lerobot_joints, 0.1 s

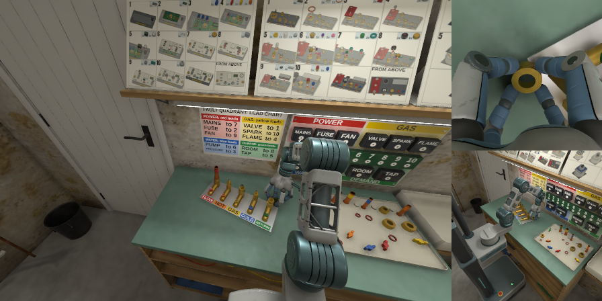R joints 4 -4 35 101 -9 59 -87, 564 19 26, -25 8 -96, -5 99 9, 39, tips 0 -28 158, 28 0 158, 0 30 158, -30 0 157. Torso joints 550. Base. Camera 25 180 735, 78 15 -61, 19 -98 0
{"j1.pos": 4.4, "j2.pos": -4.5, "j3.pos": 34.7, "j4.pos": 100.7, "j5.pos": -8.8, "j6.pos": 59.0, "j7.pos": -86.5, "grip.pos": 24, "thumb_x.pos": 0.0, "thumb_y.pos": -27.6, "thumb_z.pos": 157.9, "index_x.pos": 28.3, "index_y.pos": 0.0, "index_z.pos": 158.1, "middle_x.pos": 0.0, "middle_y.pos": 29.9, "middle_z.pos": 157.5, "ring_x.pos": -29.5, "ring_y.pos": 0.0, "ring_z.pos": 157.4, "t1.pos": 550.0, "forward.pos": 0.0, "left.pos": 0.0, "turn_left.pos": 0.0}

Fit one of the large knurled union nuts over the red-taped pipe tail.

{"j1.pos": 4.4, "j2.pos": -4.5, "j3.pos": 34.7, "j4.pos": 100.7, "j5.pos": -8.8, "j6.pos": 58.9, "j7.pos": -86.5, "grip.pos": 20, "thumb_x.pos": 0.0, "thumb_y.pos": -22.6, "thumb_z.pos": 154.9, "index_x.pos": 19.3, "index_y.pos": 0.0, "index_z.pos": 154.0, "middle_x.pos": 0.0, "middle_y.pos": 21.9, "middle_z.pos": 154.5, "ring_x.pos": -21.5, "ring_y.pos": 0.0, "ring_z.pos": 154.4, "t1.pos": 550.0, "forward.pos": 0.0, "left.pos": 0.0, "turn_left.pos": 0.0}
